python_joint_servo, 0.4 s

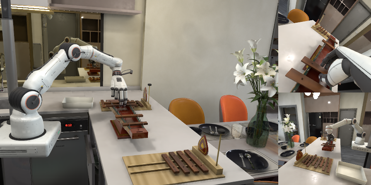R joints -49 45 64 -69 119 92, 546 382 129, 0 -1 -100, 16 -99 1, 27, tips 21 42 177, 34 90 178, 9 91 178, -14 61 79, -31 59 72. Torso joints 585. Base. Camera 476 -1143 589, 12 96 -24, 99 -11 5
arm.servo_j([-0.857, 0.778, 1.121, -1.198, 2.085, 1.611])
arm.gripper.move(0.027)
arm.move_thumb(0.021, 0.042, 0.177)
arm.move_index(0.034, 0.090, 0.178)
arm.move_middle(0.009, 0.091, 0.178)
arm.move_ring(-0.014, 0.061, 0.079)
arm.move_little(-0.031, 0.059, 0.072)
torso.move(0.585)
base.move(0.000, 0.000, 0.000)

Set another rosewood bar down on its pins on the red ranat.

arm.servo_j([-0.856, 0.773, 1.122, -1.201, 2.090, 1.606])
arm.gripper.move(0.035)
arm.move_thumb(0.021, 0.038, 0.177)
arm.move_index(0.033, 0.094, 0.178)
arm.move_middle(0.009, 0.094, 0.178)
arm.move_ring(-0.014, 0.058, 0.090)
arm.move_little(-0.030, 0.056, 0.080)
